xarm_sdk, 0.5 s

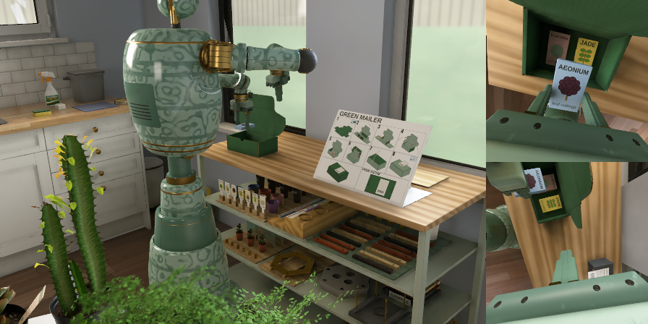R 477 -156 284, 21 9 -97, 98 -6 20, 0. L 431 36 143, -1 -1 -100, -6 -100 1, 55. Base. Camera -1194 -1477 677, 69 65 -31, 67 -74 -4
right.set_servo_cartesian([477.1, -156.0, 283.6, 168.4, -5.8, 87.5])
right.set_gripper_position(0)
left.set_servo_cartesian([431.2, 35.9, 142.5, 179.5, 0.3, -3.5])
left.set_gripper_position(425)
base.move(0.0, 0.0, 0.0)

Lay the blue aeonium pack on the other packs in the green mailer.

right.set_servo_cartesian([477.2, -156.0, 283.1, 168.4, -5.8, 87.5])
right.set_gripper_position(4)
left.set_servo_cartesian([479.3, 34.5, 66.0, 179.6, 0.4, -2.8])
left.set_gripper_position(406)
base.move(0.0, -0.2, 0.0)
